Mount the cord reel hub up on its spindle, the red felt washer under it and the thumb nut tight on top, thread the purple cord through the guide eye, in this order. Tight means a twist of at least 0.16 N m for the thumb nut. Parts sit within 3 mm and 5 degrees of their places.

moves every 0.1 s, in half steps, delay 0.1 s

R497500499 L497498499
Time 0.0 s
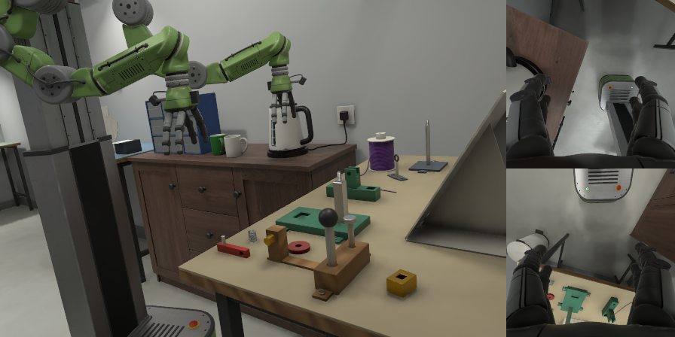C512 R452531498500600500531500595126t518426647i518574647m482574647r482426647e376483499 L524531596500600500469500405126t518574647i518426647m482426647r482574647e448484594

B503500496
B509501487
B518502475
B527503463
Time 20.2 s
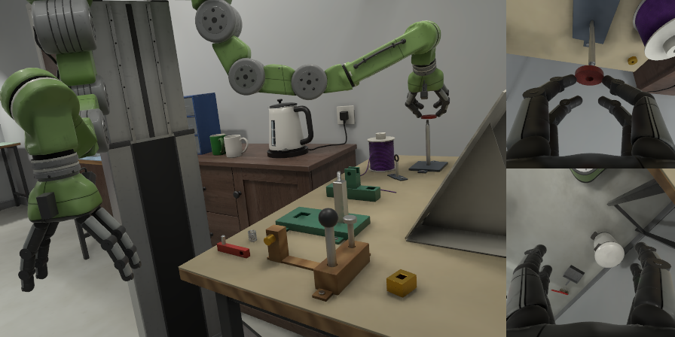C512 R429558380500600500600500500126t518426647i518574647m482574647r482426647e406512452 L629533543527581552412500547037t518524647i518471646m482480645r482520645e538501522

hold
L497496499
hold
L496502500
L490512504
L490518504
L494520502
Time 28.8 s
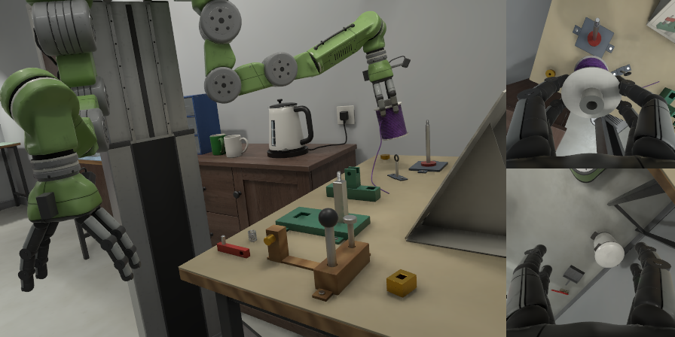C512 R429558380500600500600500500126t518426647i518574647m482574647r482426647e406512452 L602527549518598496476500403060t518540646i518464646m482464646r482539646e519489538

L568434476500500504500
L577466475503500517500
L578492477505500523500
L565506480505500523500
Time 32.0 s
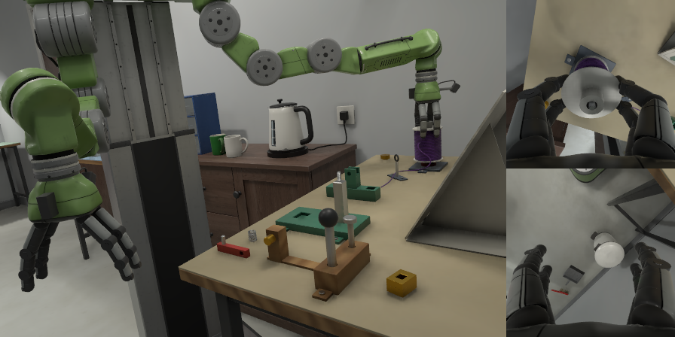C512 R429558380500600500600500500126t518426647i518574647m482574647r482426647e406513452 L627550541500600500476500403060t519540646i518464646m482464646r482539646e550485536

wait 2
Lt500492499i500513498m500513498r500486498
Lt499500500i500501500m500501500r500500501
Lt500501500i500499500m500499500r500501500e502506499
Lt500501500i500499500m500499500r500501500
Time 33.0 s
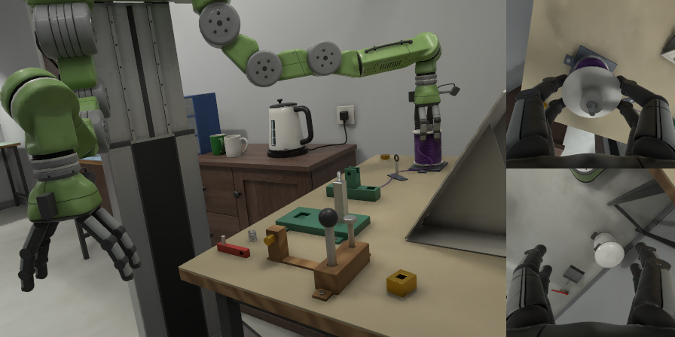C512 R429558380500600500600500500126t518426647i518574647m482574647r482426647e406513452 L627552541500600500476500403066t519543646i518461647m482461647r482542647e550486536

Lt500507500i500490500m500490500r500508500
Lt500502500
L498498501
hold
hold
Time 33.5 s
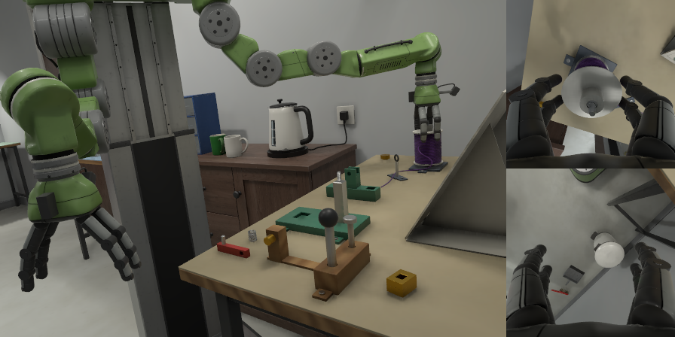C512 R429558380500600500600500500126t518426647i518574647m482574647r482426647e406513452 L627552541500600500476500403086t519551647i518449647m482450647r482551647e550486536

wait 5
L497486499
Re502498499 L496464500e502494499
L485446507e491492501
Re500498500 L467438519500502500500e475490506
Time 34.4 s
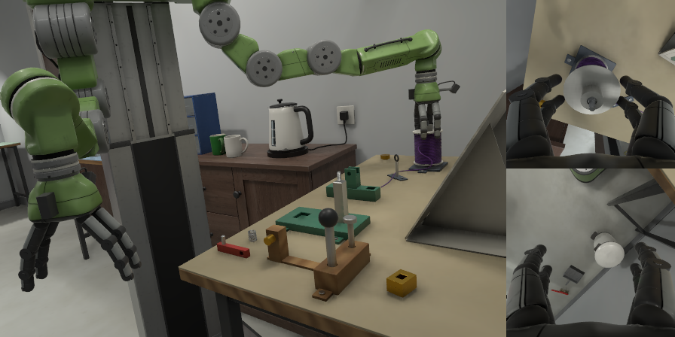C512 R429558380500600500600500500126t518426647i518574647m482574647r482426647e406513452 L627549541500600500476500403086t519551647i518449647m482449647r482551647e550486536

L444442535
L426456554
L427486572499486503500
L444524587499466503500
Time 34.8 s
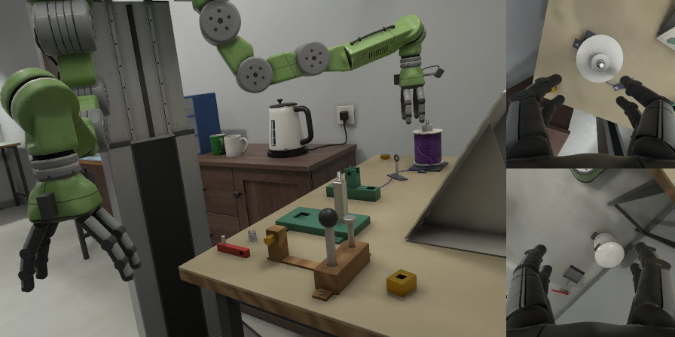C512 R429558380500600500600500500126t518426647i518574647m482574647r482426647e406512452 L617537548501600500475501403086t519551647i518449647m482449647r482551647e540486539

L464558596499452503500
L480576596499446503500e494534539
L490582589500444500500
L496580583502446499500
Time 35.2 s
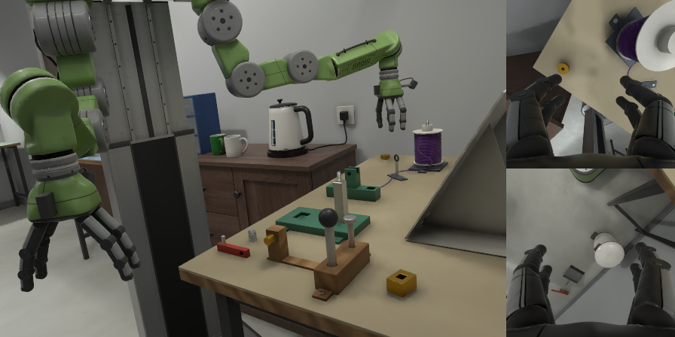C512 R429558380500600500600500500126t518426647i518574647m482574647r482426647e406513452 L608548568500600499507499400086t519551647i518449647m482449647r482551647e535491547

L496564569502454499500
L496548550502466499500
L498528530503480498500
L498510511
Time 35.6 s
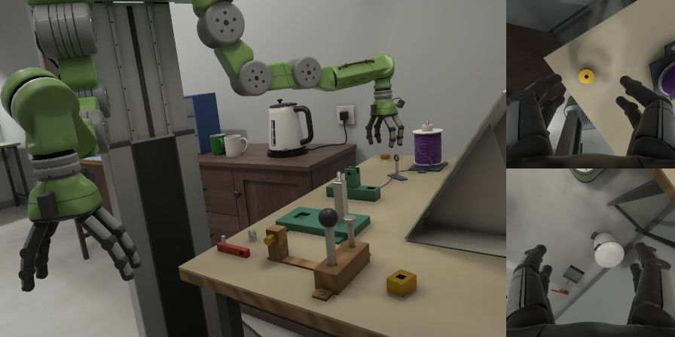C512 R429558380500600500600500500126t518426647i518574647m482574647r482426647e406513452 L608563583499600499541499409086t519551647i518449647m482449647r482551647e537495554

L498500501501498497500
hold
hold
L498520501t500493500i500505500m500505500r500495500
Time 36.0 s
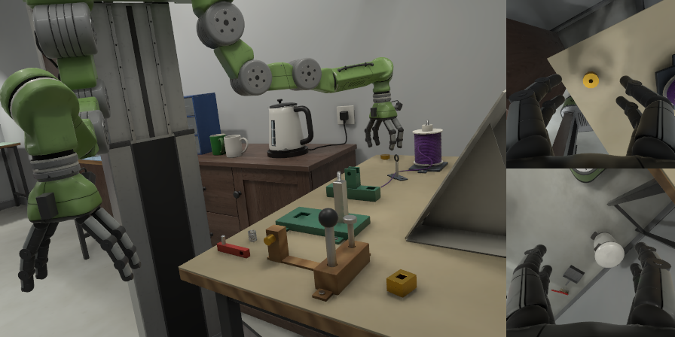C512 R429558380500600500600500500126t518426647i518574647m482574647r482426647e406513452 L608564584500600500544500410086t519551647i518449647m482449647r482551647e537496555

L500540500
L500544500m500505500
L500536500502500499500i500505500m500505500r500495500
L498520501i500505500m500505500r500495500
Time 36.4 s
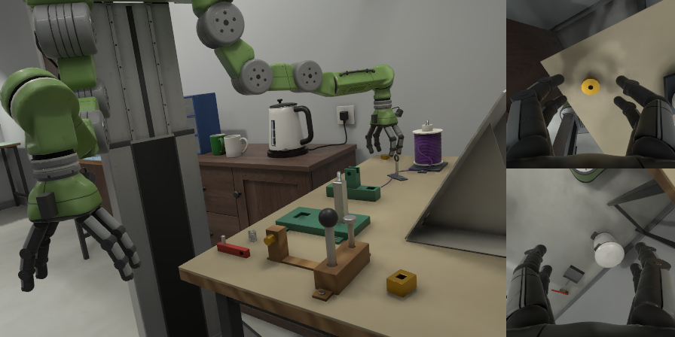C512 R429558380500600500600500500126t518426647i518574647m482574647r482426647e406513452 L609571585500600500544500410075t519545647i518453647m482454647r482547647e538498555

Li500505500m500505500r500495500
Lt500497500i500505500m500505500r500495500
L496498500t500495500i500505500m500505500r500495500
Li500505500m500505500r500495500
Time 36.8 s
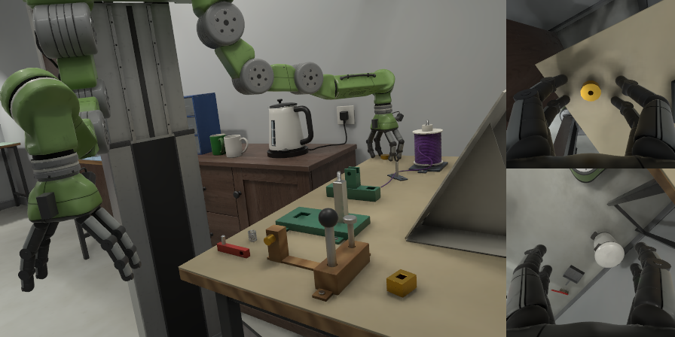C512 R429558380500600500600500500126t518426647i518574647m482574647r482426647e406513452 L609574585500600500544500410069t519544647i518458647m482459647r482542647e538499555

Lt500495500i500505500m500505500r500495500
Lt500495500i500505500m500505500r500495500
Lt500495500i500505500m500505500r500495500
Lt500495500i500505500m500505500r500495500
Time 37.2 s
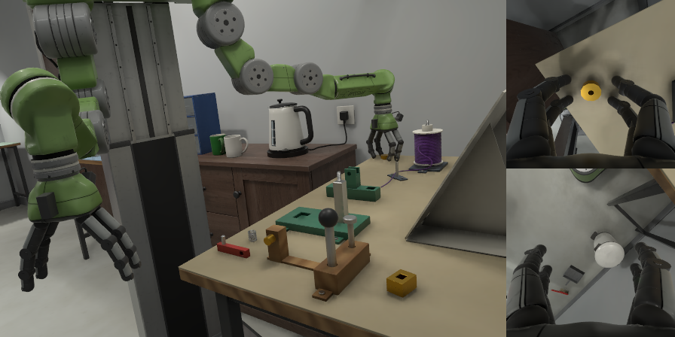C512 R429558380500600500600500500126t518426647i518574647m482574647r482426647e406513452 L609574585500600500544500410057t519537647i518464647m482465647r482536647e538499555

Lt500495500i500505500m500505500r500495500
Lt500495500i500505500m500505500r500495500
Lt500495500i500505500m500505500r500495500
Lt500495500i500505500m500505500r500495500
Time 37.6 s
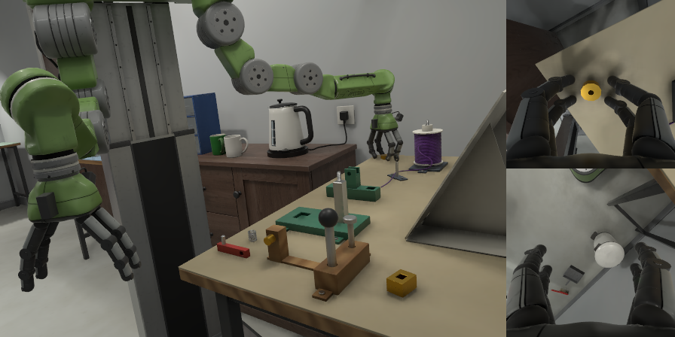C512 R429558380500600500600500500126t518426647i518574647m482574647r482426647e406513452 L609574585500600500544500410046t519531647i518470647m482470647r482530647e538499555

Lt500495500i500505500m500505500r500495500
Lt500495500i500505500m500505500r500495500
Lt500495500i500505500m500505500r500495500
Lt500495500i500505500m500505500r500495500
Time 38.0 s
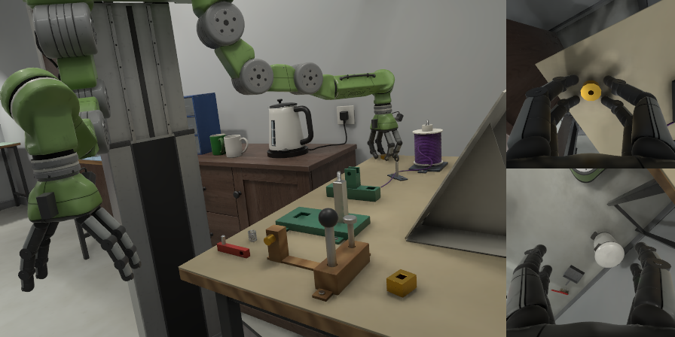C512 R429558380500600500600500500126t518426647i518574647m482574647r482426647e406513452 L609574585500600500544500410034t519525647i518475647m482476647r482525647e538499555

Lt500495500i500505500m500505500r500495500
Lt500495500i500505500m500505500r500495500
Lt500495500i500505500m500505500r500495500
Lt500495500i500505500m500505500r500495500
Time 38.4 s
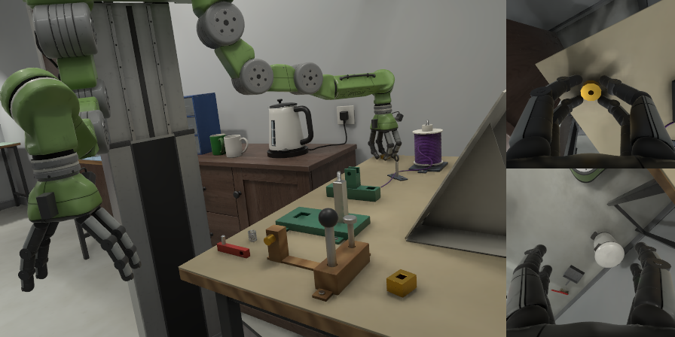C512 R429558380500600500600500500126t518426647i518574647m482574647r482426647e406513452 L609574585500600500544500410022t519519647i518481647m482481647r482519647e538499555

Lt500495500i500506500m500505500r500495500
Lt500495500i500506500m500505500r500495500
Lt500497500i500503500m500502500r500497500
Lt500497499i500505498m500506498r500494498
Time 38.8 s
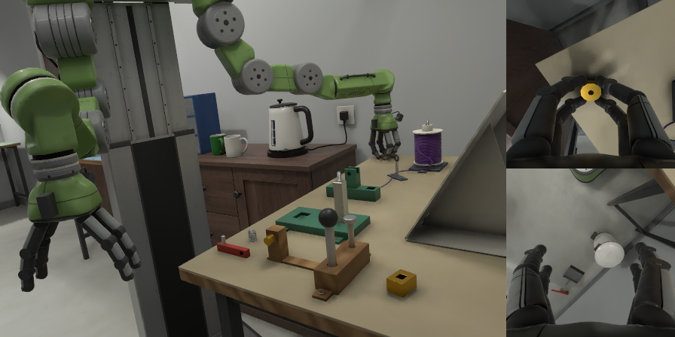C512 R429558380500600500600500500126t518426647i518574647m482574647r482426647e406513452 L609574585500600500544500410010t519513647i518487647m482487647r482514647e538499555

L497494499t500494497i500510495m500511495r500490495
L499480498
L502460492500502500500i500508496m500509496r500492496
L511444472500504500500i500507497m500508497r500492497
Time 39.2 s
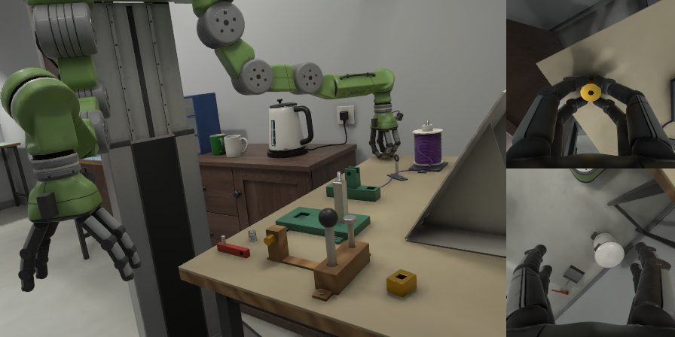C512 R429558380500600500600500500126t518426647i518574647m482574647r482426647e406513452 L609572584500600500544500410005t519511646i518490646m482489646r482511646e538498555

L517434452500506500500
L523426438500508500500e514470474
L527424431498510501500e521468473
L530422429498510501500e524466471
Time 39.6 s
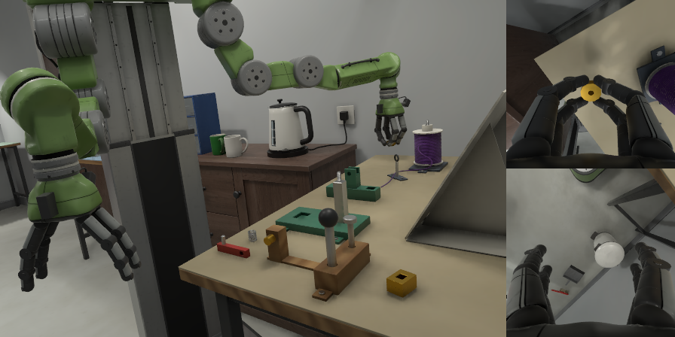C512 R429558380500600500600500500126t518426647i518574647m482574647r482426647e406513452 L612559575501600501540501408005t519511646i518490646m482489646r482511646e539493550

L530422429498510501500e527468471
L531426426498512501500e528464470
L530428424500512500500
L531438421500512500500e531460466
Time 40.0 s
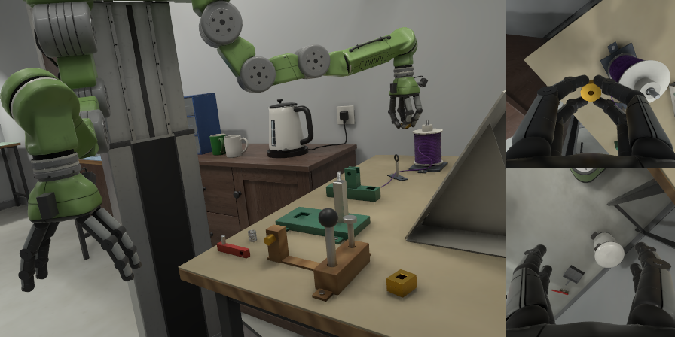C512 R429558380500600500600500500126t518426647i518574647m482574647r482426647e406513452 L620543559500600500532500405005t519511646i518490646m482489646r482511646e544486544

Re502500499 L530454424498512501500e533474467
L524482440500510500500
L516504462499508498500
L505508482
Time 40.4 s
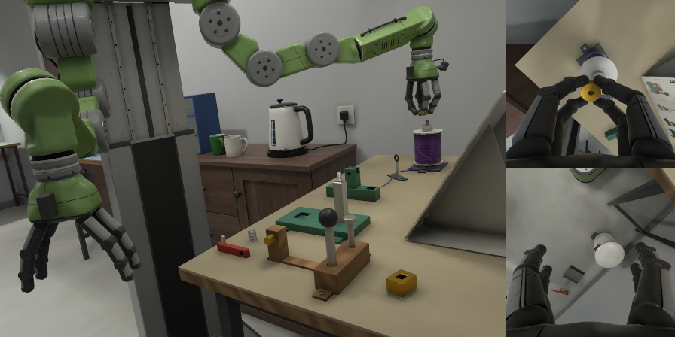C512 R429558380500600500600500500126t518426647i518574647m482574647r482426647e406513452 L626534543500600501524501403005t519511646i518490646m482489646r482511646e550480537

hold
L496498500
hold
hold
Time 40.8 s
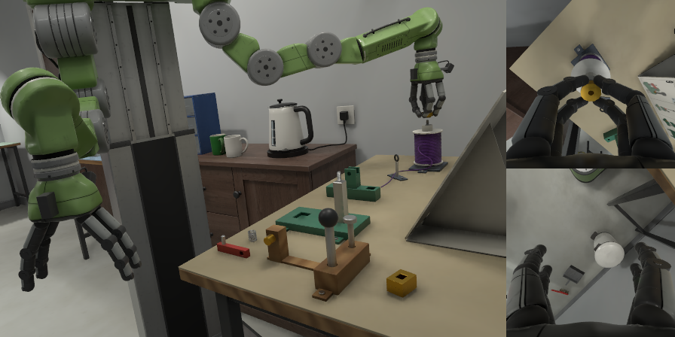C512 R429558380500600500600500500126t518426647i518574647m482574647r482426647e406513452 L628535541500600500522500402005t519511646i518490646m482489646r482511646e550481536

hold
L498506501t500492497i500511496m500512495r500487495
L498514501t500490496i500513495m500514494r500486494
L497516502501500502500r500486494
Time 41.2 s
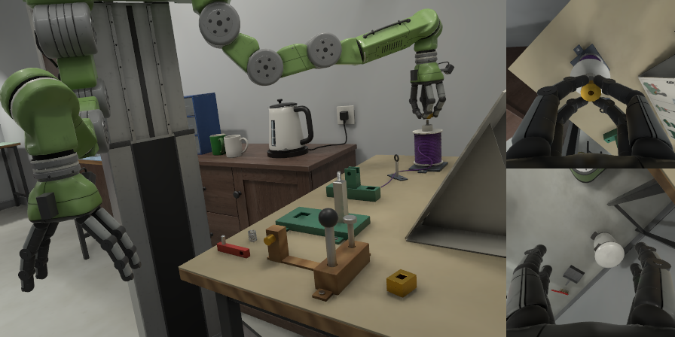C512 R429558380500600500600500500126t518426647i518574647m482574647r482426647e406513452 L628537540500600500522500403005t519511646i518490646m482490646r482511646e551481536

L496512500500508500500t499491496i500513494
L497506499500544500500
L497500499500584500500
L496498500500604500500
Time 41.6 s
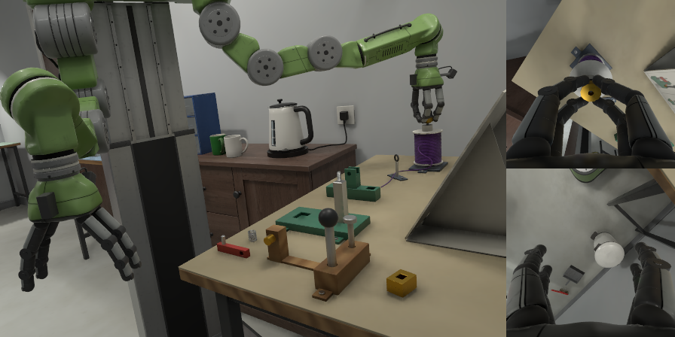C512 R429558380500600500600500500126t518426647i518574647m482574647r482426647e406513452 L628539541500600501499501400003t519510646i518490646m482490646r482511646e551483536

L496498500500606500500
L496498500500606500500
L496498500498608501500
L496498500498606501500
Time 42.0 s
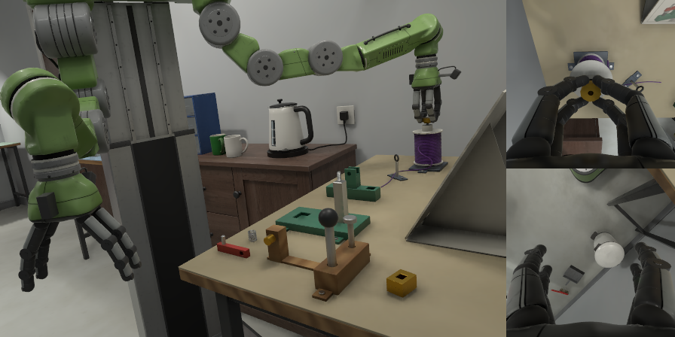C512 R429558380500600500600500500126t518426647i518574647m482574647r482426647e406513452 L628539541500600500427500432003t519510645i518490646m482490646r482510646e551486536

L496498500500606500500
L496498500500606500500
L496498500500606500500
L496498500500606500500
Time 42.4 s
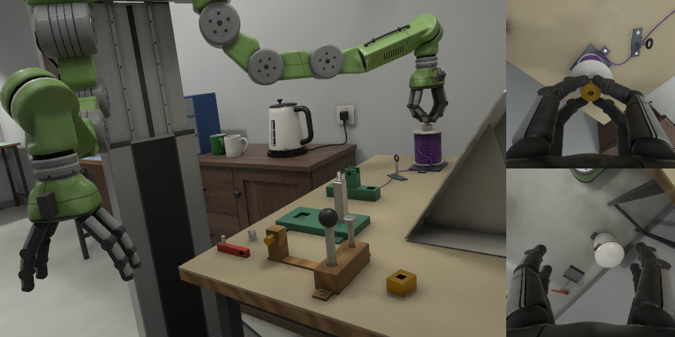C512 R429558380500600500600500500126t518426647i518574647m482574647r482426647e406513452 L628539540500600500400500506003t519510645i518490646m482490646r482510646e551489536

L496498500500608500500
L496498500500608500500
L496498500500606500500
L497498502500606500500i501513494m501514493r501486494
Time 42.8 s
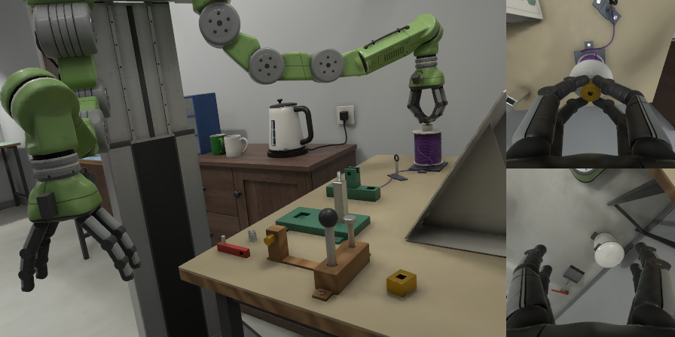C512 R429558380500600500600500500126t518426647i518574647m482574647r482426647e406513452 L628539540500600500436500577003t519509645i518490646m482490646r482510646e552491536

L497498502500606500500
L496498500500606500500
L497498499500606500500
L498498501500606500500
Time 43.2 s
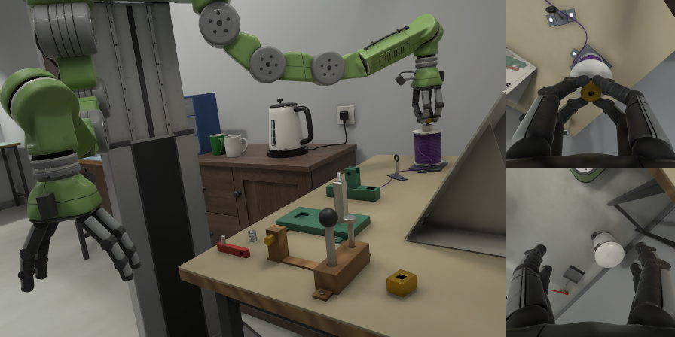C512 R429558380500600500600500500126t518426647i518574647m482574647r482426647e406513452 L628539540500600500512500599003t519510645i518490645m482490645r482510646e552493536

L496496500500606500500
L496496500500606500500
L498498501500606500500
L496498500500606500500
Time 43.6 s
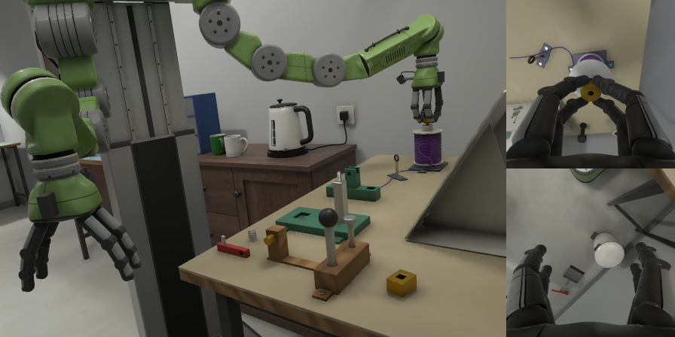C512 R429558380500600500600500500126t518426647i518574647m482574647r482426647e406513452 L628539541499600500580501560003t519509645i518490645m482490645r482510646e553495536

L496496500499606498500
L498498501499608498500
L497498499500608500500
L496496500500606500500
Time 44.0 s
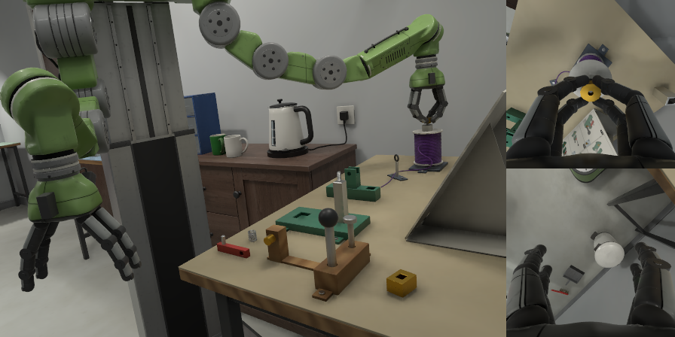C512 R429558380500600500600500500126t518426647i518574647m482574647r482426647e406513452 L628539541500600500598500482003t519510645i518490645m482490645r482510646e553497536

L497498499500598500500
L497498499500562500500i501512495m501514494r501486494
hold
hold
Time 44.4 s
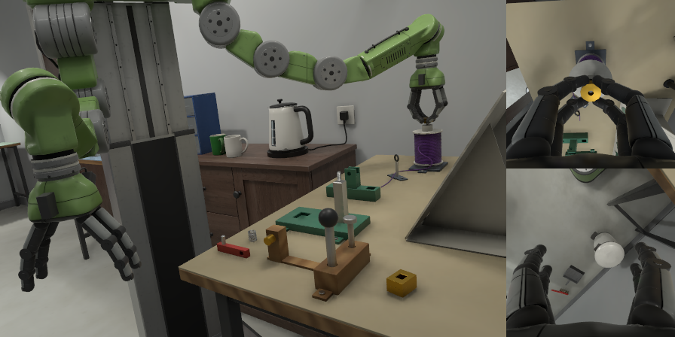C512 R429558380500600500600500500126t518426647i518574647m482574647r482426647e406513452 L628540541499600500573501432003t519510645i518490645m482490645r482510646e553497536

hold
hold
L496498500500498500500t499494497i501509496m501511495r501489495
L496498500500488500500t500498499i500503499m500504499r500496499
L496498500500450500500t500501500i500499500m500499500r500501500
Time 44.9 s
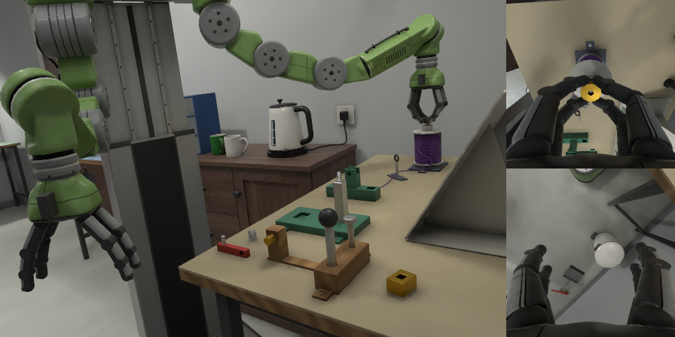C512 R429558380500600500600500500126t518426647i518574647m482574647r482426647e406513452 L628540541499600500574501433004t519510645i518490646m482490646r482510646e553497536

L497498499500412500500t500501500m500499500
L497498499500394500500t500501500i500498500m500499500r500502500
L496498500502388499500t500502500i500497500m500498500r500503500
L496498500502388499500t500504500i500494500m500496500r500505500
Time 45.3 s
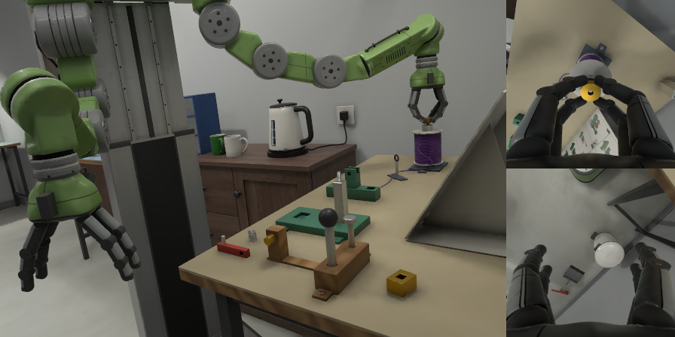C512 R429558380500600500600500500126t518426647i518574647m482574647r482426647e406513452 L628539541499600500600501493008t519512646i518488646m482487646r482512646e553496536

L498498501500388500500t499506500m500495499r500506500
L498498501500386500500i500495500m500496500r500507500
L497496502502386499500i500497501r500503501
L496496500502386499500t500501501e497494499
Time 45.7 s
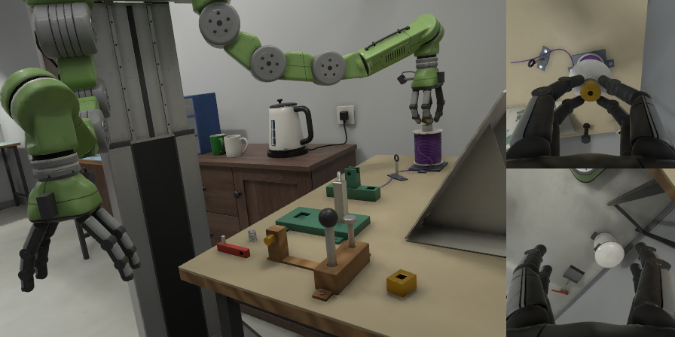C512 R429558380500600500600500500126t518426647i518574647m482574647r482426647e406513452 L628540540499600500570500571020t518518646i518482646m482482646r482519646e553494536

L497496499499388498500
L497498499499388498500r500499500
L497498502500386500500
L498498501500386500500
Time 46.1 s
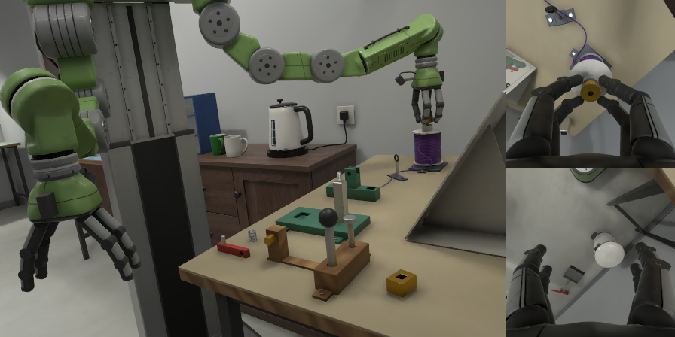C512 R429558380500600500600500500126t518426647i518574647m482574647r482426647e406513452 L627540541500600500491500600022t519519647i518481647m482482646r482519647e552492536

L497496499500386500500e500488500
L496498500500388500500
L497496499500388500500
L496498500500386500500
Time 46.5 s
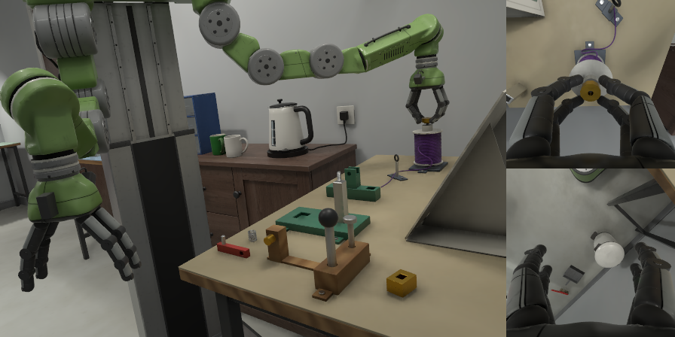C512 R429558380500600500600500500126t518426647i518574647m482574647r482426647e406513452 L628540540499600500418499558022t519519647i518481647m482482646r482519647e552488536

L496498500501386497500
L497498502502388499500e497488499
L498496501500388500500
L498496501500386500500
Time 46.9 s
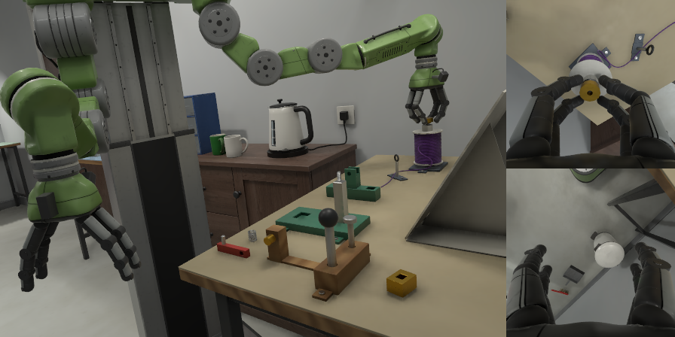C512 R429558380500600500600500500126t518426647i518574647m482574647r482426647e406513452 L627540541499600500403500475022t519519647i518481647m482482646r482519647e551485536

L497498499499386498500e500492500
L497498499501388497500e499502498
L496498500502388499500e502502499
L496496500500386500500e502500499
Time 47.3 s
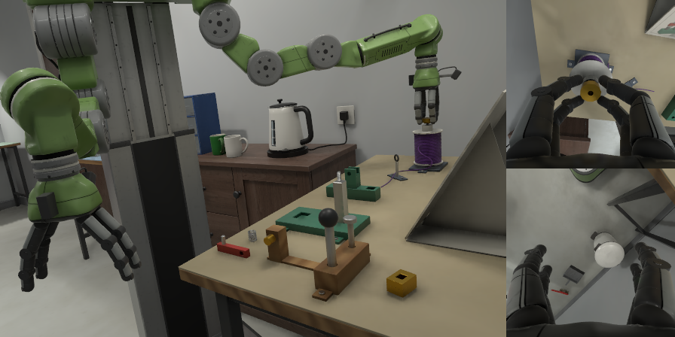C512 R429558380500600500600500500126t518426647i518574647m482574647r482426647e406513452 L628539541500600500456500410022t519519647i518481647m482482646r482519647e551482536

L497498499500386500500e503500501
L498498501500388500500
Re502498499 L498498501500396500500e500500500
L496496500502434499500
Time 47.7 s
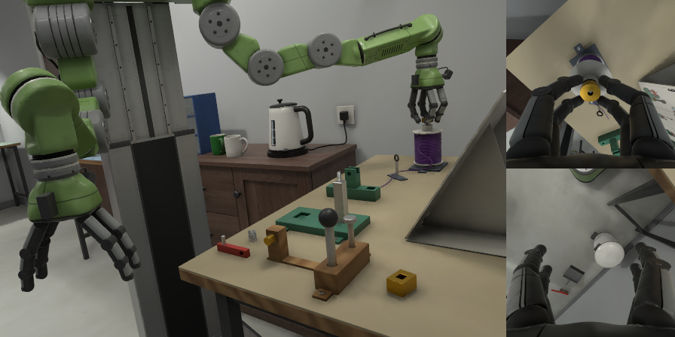C512 R429558380500600500600500500126t518426647i518574647m482574647r482426647e406513452 L628540541499600500539500408022t519519647i518481647m482482646r482519647e551481536

L496498500
hold
L498498501500500500500
hold
